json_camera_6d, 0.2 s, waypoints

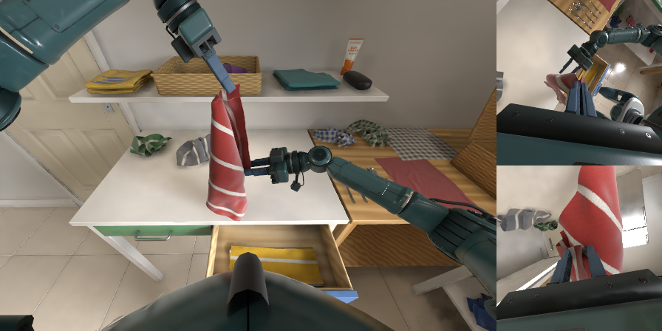R 3 8 557, -94 12 33, -17 67 -72, 28. L -42 -168 370, 50 62 60, 34 49 -80, 2. Base. Head 0 43. Camera 1404, 0 -73 -68
{"right": {"position": [0.003, 0.008, 0.557], "rotation": [0.308, 0.732, 0.607, -0.171, 0.671, -0.722], "gripper": 0.028}, "left": {"position": [-0.042, -0.168, 0.370], "rotation": [0.794, -0.607, -0.036, 0.341, 0.493, -0.801], "gripper": 0.002}, "base": [0.000, 0.000, 0.000], "head": [0.000, 0.750]}

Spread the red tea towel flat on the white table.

{"right": {"position": [0.003, 0.008, 0.557], "rotation": [0.308, 0.732, 0.607, -0.171, 0.671, -0.722], "gripper": 0.028}, "left": {"position": [-0.042, -0.168, 0.370], "rotation": [0.794, -0.607, -0.034, 0.342, 0.492, -0.801], "gripper": 0.000}, "base": [0.000, 0.000, 0.000], "head": [0.002, 0.748]}
